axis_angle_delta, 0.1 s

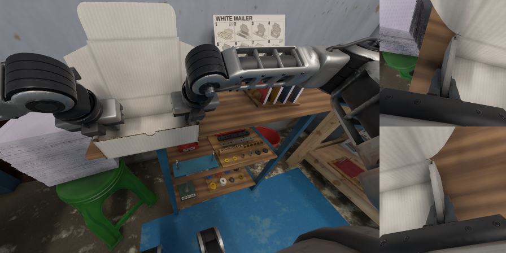R 437 -104 864, 54 -1 -84, -1 -100 0, 9. L 443 126 863, 54 0 -84, 1 -100 0, 10. Base. Head -15 42. Camera 119 -22 1112, 72 -19 -67, -26 -97 0

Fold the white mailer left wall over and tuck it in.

right position: 0.2 0.0 -0.1; rotation: 0.06 -0.94 0.33 1.1; gripper: 0.0
left position: 0.3 0.1 0.0; rotation: 0.14 -0.96 0.23 1.3; gripper: 0.8
base: 0.0 0.0 0.0
